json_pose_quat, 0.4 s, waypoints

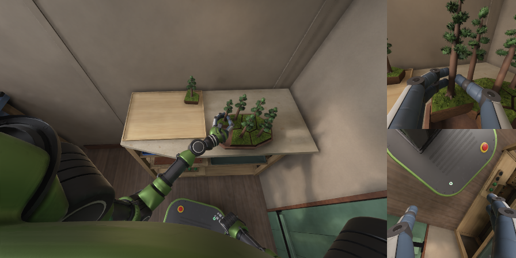R 116 -173 527, 13 16 -98, 63 75 20, 126, tips 0 -75 146, 12 74 147, -12 74 147. L 582 -31 973, 99 -14 -5, -14 -99 -2, 8, tips 0 14 144, 12 -11 146, -12 -12 146. Camera 97 16 1626, 50 12 -86, 24 -97 0
{"right": {"position": [0.116, -0.173, 0.527], "rotation": [0.034, 0.342, 0.934, 0.097], "gripper": 0.126, "thumb": [0.000, -0.075, 0.146], "index": [0.012, 0.074, 0.147], "middle": [-0.012, 0.074, 0.147]}, "left": {"position": [0.582, -0.031, 0.973], "rotation": [0.042, 0.723, -0.058, 0.687], "gripper": 0.008, "thumb": [0.000, 0.014, 0.144], "index": [0.012, -0.011, 0.146], "middle": [-0.012, -0.012, 0.146]}}

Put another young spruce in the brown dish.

{"left": {"position": [0.583, -0.031, 0.946], "gripper": 0.000, "thumb": [0.000, -0.001, 0.138], "index": [0.012, 0.002, 0.141], "middle": [-0.012, 0.001, 0.141]}}
